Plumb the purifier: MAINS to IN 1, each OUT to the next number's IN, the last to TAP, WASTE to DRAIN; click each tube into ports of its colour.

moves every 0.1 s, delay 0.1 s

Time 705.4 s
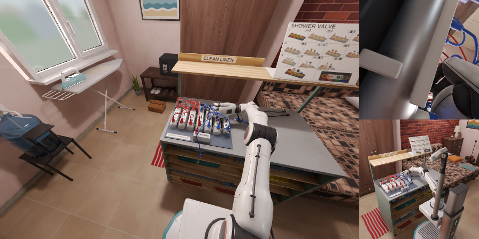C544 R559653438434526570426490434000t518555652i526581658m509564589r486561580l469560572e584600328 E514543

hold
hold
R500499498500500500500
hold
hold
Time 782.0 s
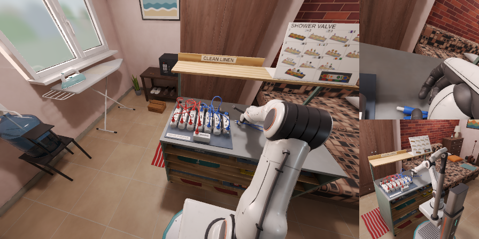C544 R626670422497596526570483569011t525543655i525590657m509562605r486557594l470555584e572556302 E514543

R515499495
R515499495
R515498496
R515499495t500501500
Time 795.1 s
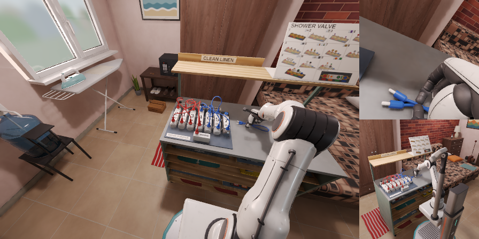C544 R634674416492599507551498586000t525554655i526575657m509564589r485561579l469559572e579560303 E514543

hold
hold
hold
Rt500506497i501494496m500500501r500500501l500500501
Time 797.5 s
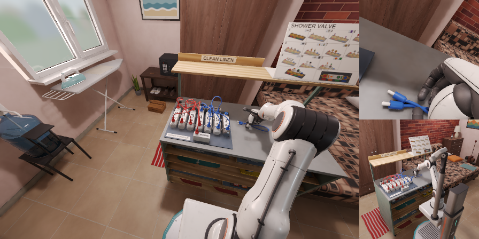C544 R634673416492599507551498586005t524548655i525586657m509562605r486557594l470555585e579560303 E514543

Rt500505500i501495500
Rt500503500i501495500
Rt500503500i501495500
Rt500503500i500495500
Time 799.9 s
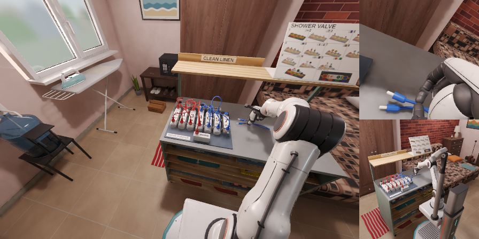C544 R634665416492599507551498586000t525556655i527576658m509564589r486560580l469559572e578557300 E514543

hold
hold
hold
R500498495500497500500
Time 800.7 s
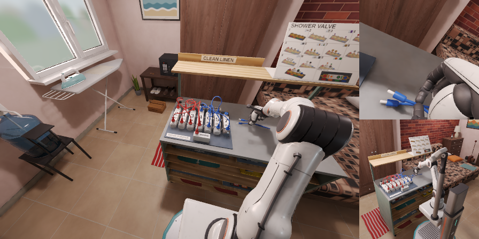C544 R634664412492599506546498589000t525556655i527576658m509564589r486561579l469559572e578556298 E514543

R499503482500492501500
R500504482500492501500
R499505483500491501500
R499508484500492501500
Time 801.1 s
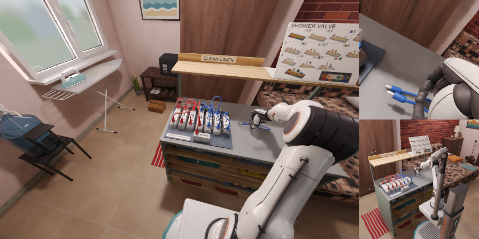C544 R634666404490599506532498595000t525556655i527576658m509564589r486561579l469559572e580554294 E514543

R499510486500492501500
R500511489500493500500
R500510493500494500500
R499509496500495501500
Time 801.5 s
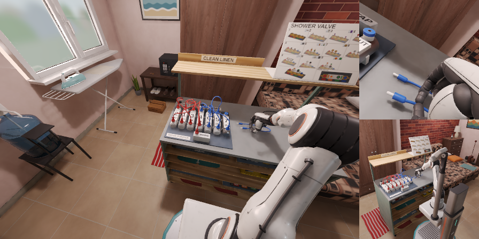C544 R633670399490599505521498598000t525556655i527576658m509564589r486561579l469559572e582555294 E514543

R499507497500496501500
R500506497500497501500
R500505498500497500500
hold
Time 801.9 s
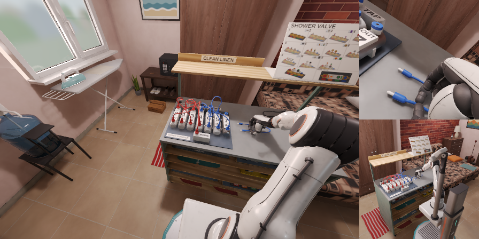C544 R633674398488599504515498599000t525556655i527576658m509564589r486561579l469559572e584557295 E514543

R499499499500500500500
hold
hold
hold
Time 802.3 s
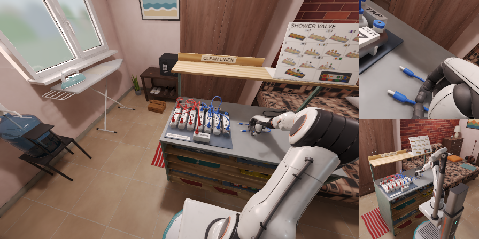C544 R633674398488599504515498599000t525556655i527576658m509564589r486561579l469559572e584557295 E514543

Rt500503498i500496497m500499503r500499502l501499502
Rt500495499i499506498m500499508r500496505l501499505
Rt500489500i498513499m499498514r500497511l502496508
Rt500488500i498514500m500499508r500498507l501497509
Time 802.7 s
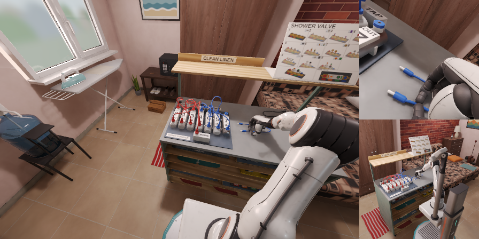C544 R633674398488599504515498599000t525554654i526579656m509563594r486558583l469558576e584557295 E514543

Rm500500503r500500504
Rt500497500i500503500m500500503r500500503l500500504
hold
Ri500499500r500500503
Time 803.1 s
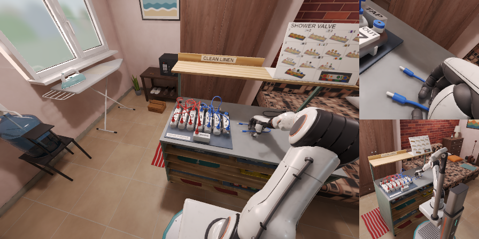C544 R633674398488599504515498599012t524543655i525590657m509562602r486557591l470555584e584557295 E514543

Rm500500502r500500502
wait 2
R500498499
R500494499
R499488500
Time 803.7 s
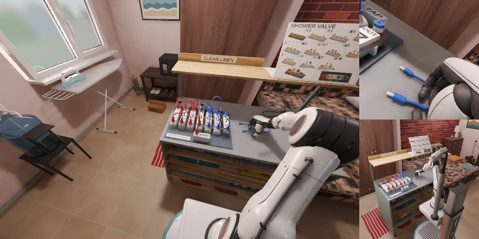C544 R633674398488599504515498599011t525543655i525590657m509562605r486557593l470555584e584556295 E514543

R497485503
R495485508500500501500
R491488515500501503500
R488492520501502504500
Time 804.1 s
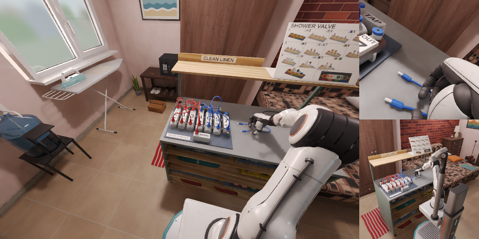C544 R632668400487599504515498599011t525543655i525590657m509562605r486557593l470555584e583556295 E514543

R486497523501503505500
R486500525501503505500
R488503523501502504500
R489505518502502504500
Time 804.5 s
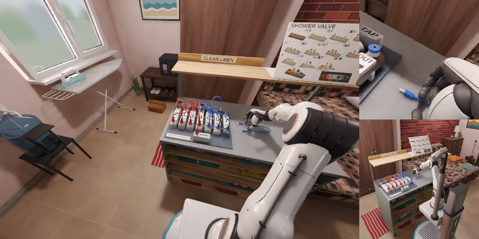C544 R627667409481598505519499598011t525543655i525590657m509562605r486557593l470555584e583558299 E514543

R493507512
R495507507501501501500
R497504503501501501500
R499501501
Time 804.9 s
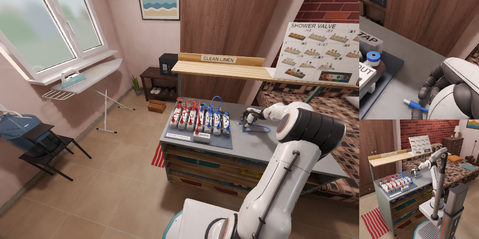C544 R623670416478597506521499598011t525543655i525590657m509562605r486557593l470555584e583562302 E514543

hold
R500499499
hold
R500501500
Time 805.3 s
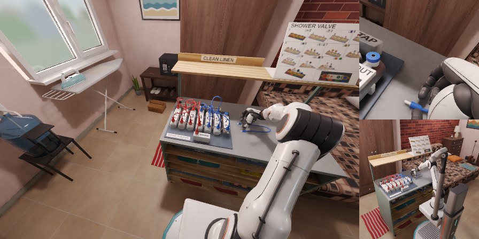C544 R623671416477597507521498598011t525543655i525590657m509562605r486557593l470555584e583562303 E514543

R501503500
R500504500
R500504500
hold
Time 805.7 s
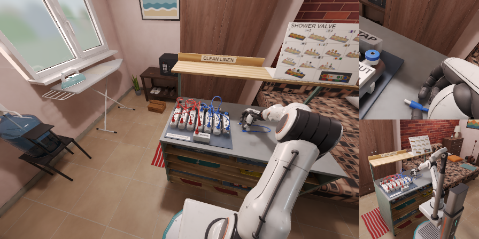C544 R623672416477597507521498598011t525543655i525590657m509562605r486557593l470555584e584563303 E514543

hold
hold
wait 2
R500501499
R500503499
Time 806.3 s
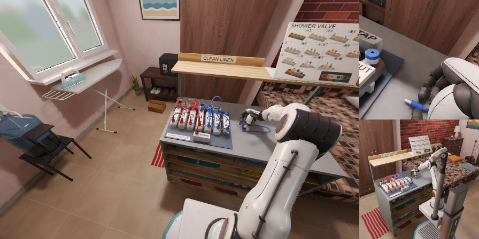C544 R623673417477597507521498598011t525543655i525590657m509562605r486557593l470555584e584563304 E514543

R500504499
R499503499
R499503499
R499503499
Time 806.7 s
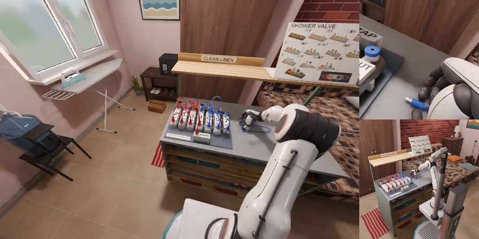C544 R623675417477597507521498598011t525544655i525590657m509562605r486557593l470555584e584564304 E514543

R500499499
hold
Rt499500500
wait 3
Ri500499500
Rt500504501i500495500
hold
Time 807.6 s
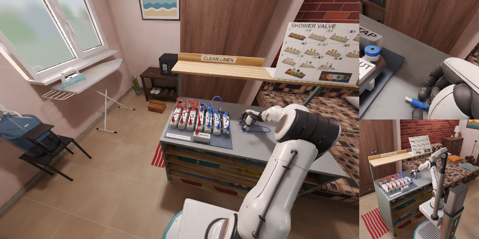C544 R623675416477597507521498598009t524545654i525589657m509562605r486557593l470555584e584564304 E514543

Rt500504500i501494499
Rt500503500i501494500
Ri501495500
Rt500503500i500495500
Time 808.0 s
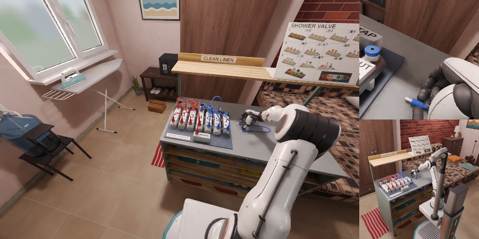C544 R623675416477597507521498598001t524549655i526582657m509562605r486557593l470555584e584564304 E514543

Rt500499499i500499499
R499501500t501503498i501496497m500500499r500500499l500500499
R499502500t501507496i502492495m500500495r500500496l501500496
R499502499t501510496i502491495
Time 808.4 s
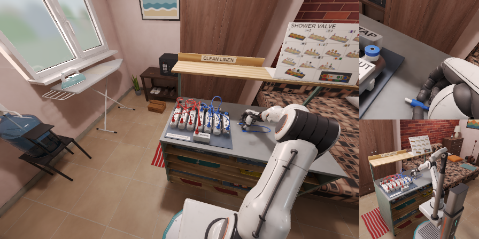C544 R623675417477597507521498598000t525550654i526580656m509562603r486557592l470555583e584564304 E514543

R499503499i501492496m500500495r500500496l501501496
Ri501492497m500500496r500500496l501501496
Rm500500496r500500496
Rm500500496r500501496l500501497
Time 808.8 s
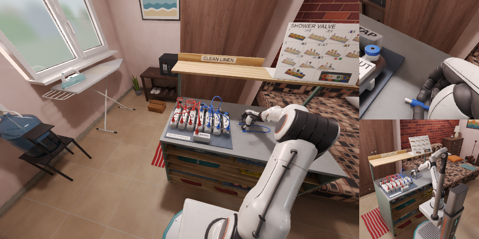C544 R623675417477597507521498598000t525550653i526579656m509562598r486557587l470556578e585564305 E514543

Rm500500496r499501496l500501497
Rm500500496r499501496l500501497
Rm500500496r499501497l500501497
hold
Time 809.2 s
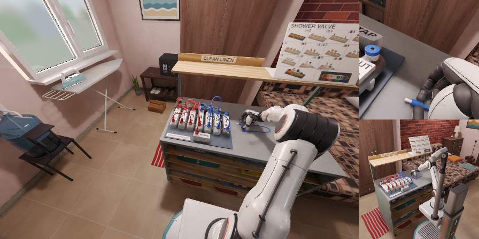C544 R623675417477597507521498598000t525550653i526579656m509562593r486558582l470558575e585564305 E514543

R500499499m500501497r500502498l500501498
R500495499t502516493i503485492m500502499r500502499l500501500
R500489499t503524488i504478486r500502499
R501479498500503503500
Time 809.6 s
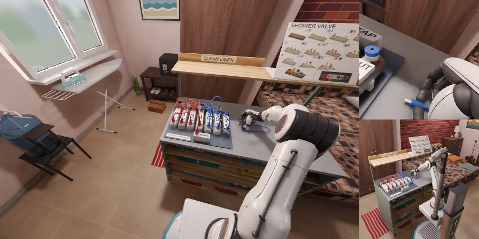C544 R623674417477597507521498598000t525551654i529578656m509563590r486560580l469559573e584564304 E514543

R502470497499507507500t504525487i503477486l500500499
R501467495499511513500t504525487m500500499
R500468492499515519500r500501499
R499473488498517522500i505477485
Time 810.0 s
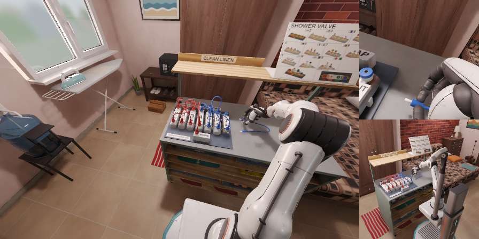C544 R623661415461591511537505593000t524552654i526578656m509564589r486561580l468559572e584560300 E514543

R498475487497518523500
R497479486497518524500
R498481486496518523500
R500482485496517523500
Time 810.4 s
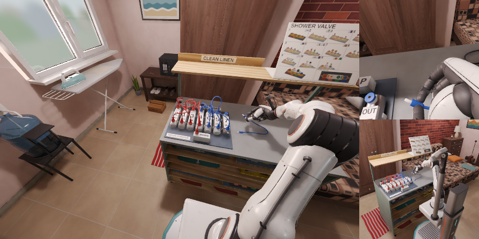C544 R621651410437574522556525579000t524552654i526578656m509564589r486561579l468559572e584556294 E514543

R501482485496517524500
R502484485495517524500
R501484486495517523500
R502484486494517523500
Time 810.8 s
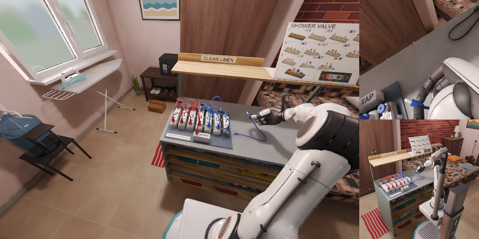C544 R621643406423554535562547563000t524552654i526578656m509564589r486561579l468559572e585554291 E514543

R502485486494516524500
R502485487494516523500
R502485487493516524500
R502485487493515524500
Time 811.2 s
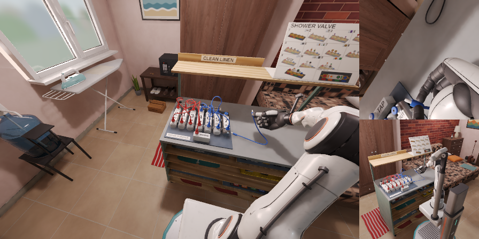C544 R622635400421527555552576539000t524552654i526578656m509564589r486561579l468559572e584551285 E514543

R502486487493515524500
R501486487493515523500
R502485487492515523500
R502485487492514524500
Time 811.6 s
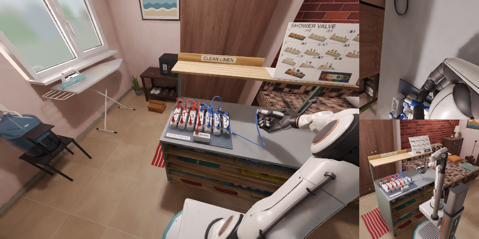C544 R623627396430507571529594519000t524552654i526578656m509564589r486561579l468559572e583549281 E514543

R502485487492513524500
R503485487492513524500
R503485488491513524500
R503484488491513525500
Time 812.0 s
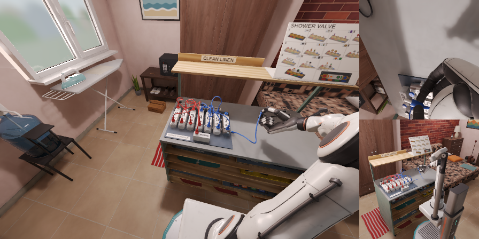C544 R625622392445496584500600505000t524552654i526578656m509564589r486561579l468559572e582547278 E514543

R502484488491512525500
R502484488491512524500
R503483487490512524500
R503483487490511525500
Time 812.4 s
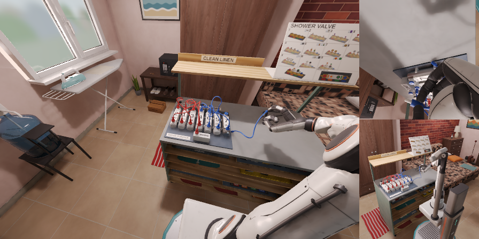C544 R628615388466492594463593494000t524552654i526578656m509564589r486561579l468559572e580545274 E514543

R504483488490510525500
R505482488490510525500
R504482487490509524500
R505481487489509525500
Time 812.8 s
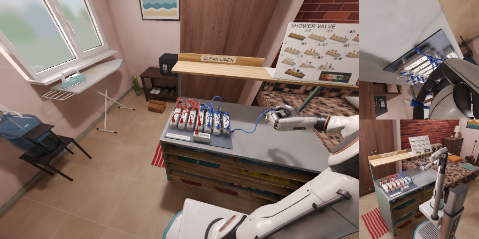C544 R631607382487501599427568490000t524552654i526578656m509564589r486561579l468559572e578543270 E514543

R505481486489509525500
R505480486489509525500t505525486
R506478485489508525500
R507478484489507526500
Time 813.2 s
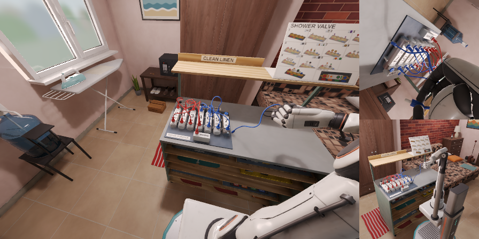C544 R635599376498516599406534493000t524552654i526578656m509564589r486561579l468559572e578543268 E514543

R508477483489507526500
R508476483490506523500
R508476483491505520500
R506483487494504514500
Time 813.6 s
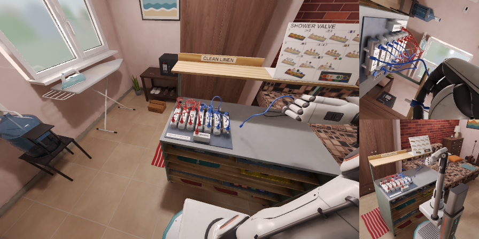C544 R638591369500530595400502499000t524552654i526578656m509564589r486561579l468559572e580543267 E514543

R502493494498502506500
hold
hold
R499499500
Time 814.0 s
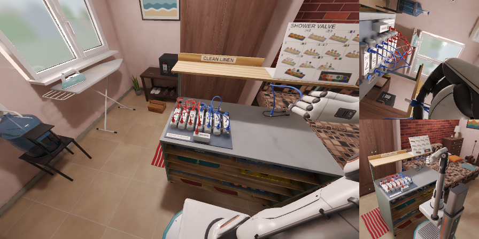C544 R639589367500534594400493502000t524552654i526578656m509564589r486561579l468559572e581544266 E514543

hold
hold
hold
R498499500
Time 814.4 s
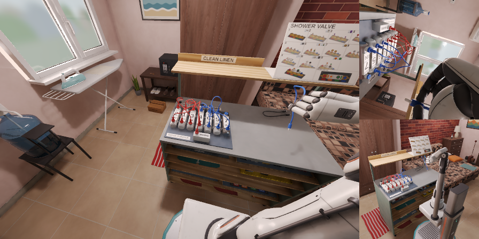C544 R639589367500534594400493502000t524552654i526578656m509564589r486561579l468559572e581544266 E514543

hold
hold
hold
B501500500
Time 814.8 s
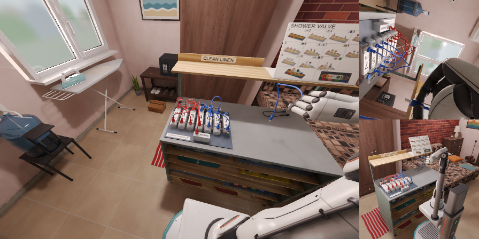C544 R639589367500534594400493502000t524552654i526578656m509564589r486561579l468559572e580543266 E514543

B508497500
B522491500
B537485500
B546481500
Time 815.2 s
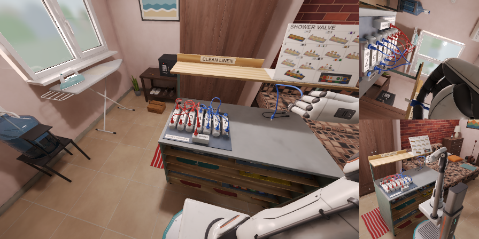C544 R639588367500534594400493502000t524552654i526578656m509564589r486561579l468559572e581543267 E514543

B548481500
B543483500
B532487499
R498498497 B517493500
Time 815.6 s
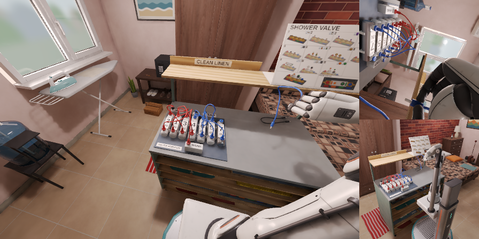C544 R639589367499534594400493502000t524552654i526578656m509564589r486561579l468559572e579543264 E514543

hold
hold
hold
hold
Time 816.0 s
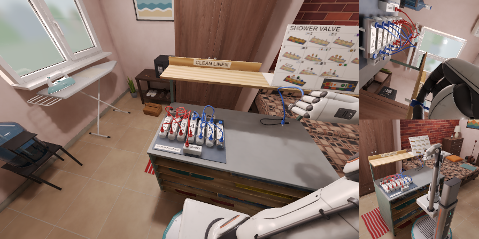C544 R639588367500534594400493502000t524552654i526578656m509564589r486561579l468559572e581543266 E514543

hold
hold
hold
hold
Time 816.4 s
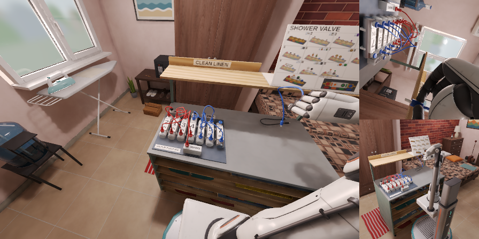C544 R639589367500534594400493502000t524552654i526578656m509564589r486561579l468559572e580543266 E514543

hold
hold
hold
hold
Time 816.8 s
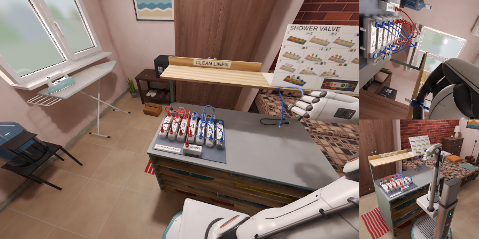C544 R639589367500534594400493502000t524552654i526578656m509564589r486561579l468559572e580543266 E514543

hold
hold
hold
hold
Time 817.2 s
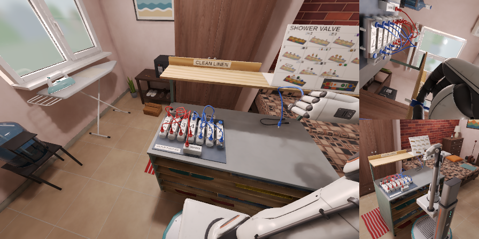C544 R639589367500534594400493502000t524552654i526578656m509564589r486561579l468559572e580543266 E514543

hold
hold
hold
hold
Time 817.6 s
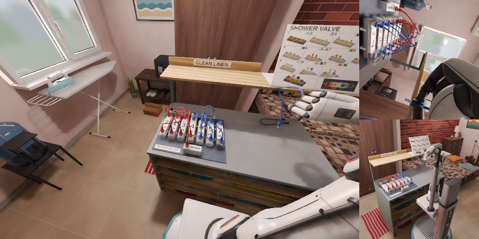C544 R639589367500534594400493502000t524552654i526578656m509564589r486561579l468559572e580543266 E514543

hold
hold
hold
hold
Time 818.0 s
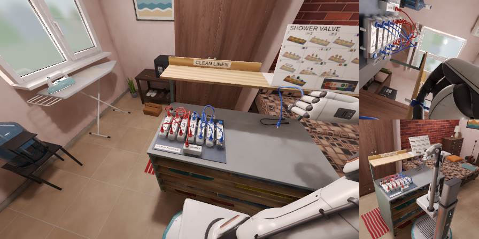C544 R639589367500534594400493502000t524552654i526578656m509564589r486561579l468559572e580543266 E514543

hold
hold
hold
R499506497499499499500
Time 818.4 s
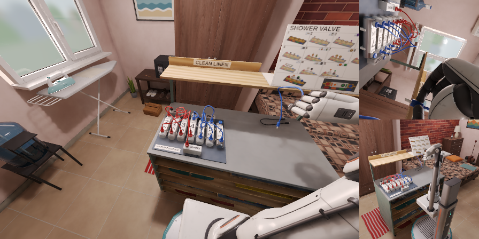C544 R639589367500534594400493502000t524552654i526578656m509564589r486561579l468559572e580543266 E514543

R499514493497498498500
R500523489495498498500
R500529488494497497500
R499538488492495496500
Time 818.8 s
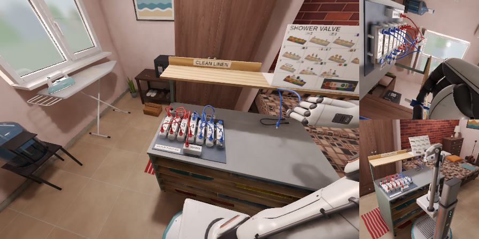C544 R639596364498539592400496500000t524552654i526578656m509564589r486561579l468559572e581544266 E514543

R498545491490494496500
R496548501490495497500
R493547514491495498500
R486540526492495499500t506525486i505477486
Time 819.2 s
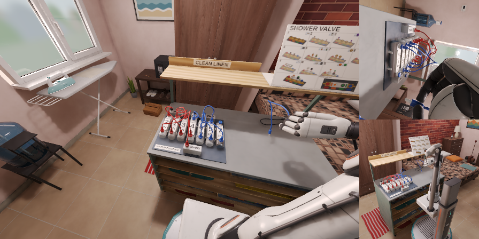C544 R638617362493550586400500492000t524552654i526578656m509564589r486561579l468559572e586546269 E514543

R479532533494497500500
R474524537496499499500
R471518539
R469514541499500500500
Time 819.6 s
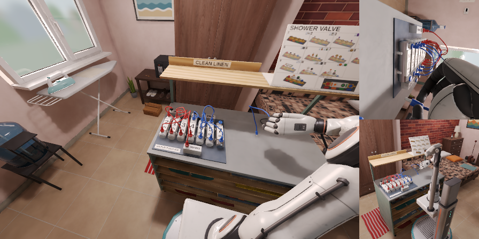C544 R627632379490557581401500487000t526552654i526578656m509564589r486561579l468559572e588551280 E514543

R469514541
R468514542500500500500
R468511540500500499500
R466509540
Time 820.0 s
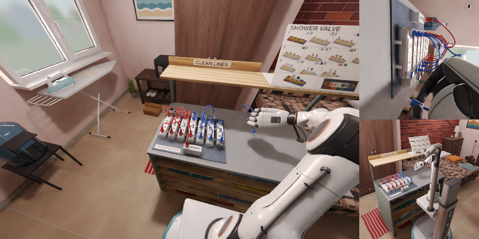C544 R613639397489559580401500486000t526552654i526578656m509564589r486561579l468559572e586553288 E514543

R465507539501500500500
R463506537
R461504536
R458501535
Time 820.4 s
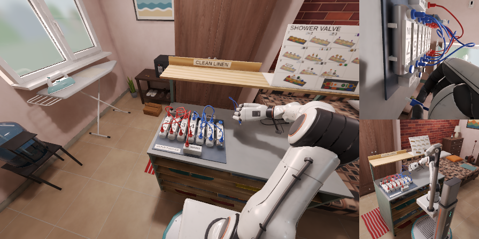C544 R598643414489560579401500486000t526552654i526578656m509564589r486561579l468559572e581556296 E514543

R456501531
R452500525
R449499519
R448498515
